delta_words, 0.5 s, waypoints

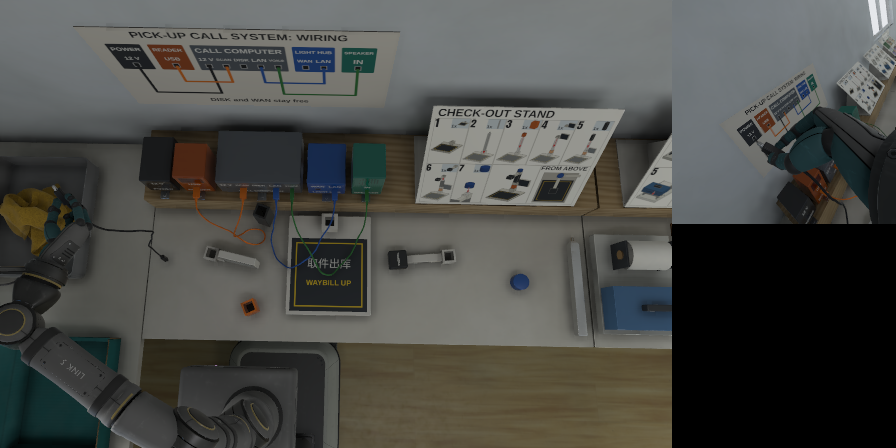R -464 785 217, -39 30 87, 91 0 41, 2, tips 13 28 104, 13 47 106, 5 38 53. Base. Camera 1314, 0 98 22, 100 0 0

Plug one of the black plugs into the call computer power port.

R left 1 down 9 close 2t501507499i501493498m500500500 B500500500
